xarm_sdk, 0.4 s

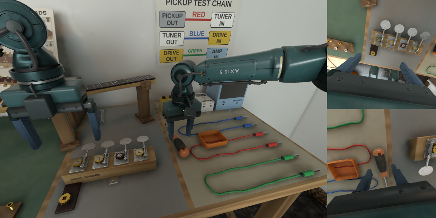R 475 -159 61, 0 0 -100, -11 99 0, 54. L 396 129 168, 0 0 -100, 0 -100 0, 110. Base. Camera 117 -20 374, 85 -19 -49, -22 -97 0
right.set_servo_cartesian([475.4, -159.3, 61.5, 179.8, -0.1, -173.9])
right.set_gripper_position(415)
left.set_servo_cartesian([396.1, 128.5, 167.5, 180.0, 0.0, 0.0])
left.set_gripper_position(850)
base.move(0.0, 0.0, 0.0)

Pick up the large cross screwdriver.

right.set_servo_cartesian([476.0, -158.4, 22.5, 179.8, -0.2, -174.4])
left.set_servo_cartesian([396.3, 128.4, 167.4, 180.0, 0.0, 0.0])
